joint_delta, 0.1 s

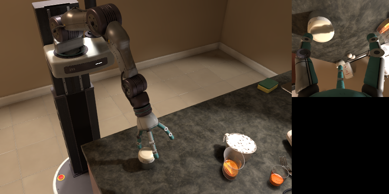R joints -15 62 88 1 -19, 570 134 1020, 46 12 -88, 72 53 45, 119, tips 0 -70 123, 59 34 123, -59 34 123. Torso joints 841. Camera 1091 -188 1696, -70 38 -60, 47 88 1

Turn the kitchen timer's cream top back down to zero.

R520501488512733500t500501500
